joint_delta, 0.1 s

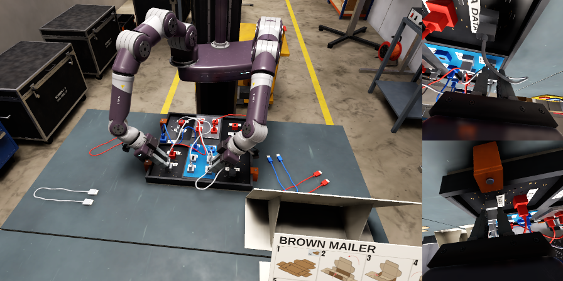R joints 37 54 31 68 -132 -55 31, 457 -316 70, 18 62 -76, -96 27 0, 23. L joints -22 75 4 51 -136 -55 68, 531 -136 97, -16 -55 -82, 96 -27 0, 23. Torso joints 771. Base. Camera 1162 -256 837, -71 12 -69, 17 99 0

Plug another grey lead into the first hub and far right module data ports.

R497503502499502508499478 L504509495489495493504490 B500500500
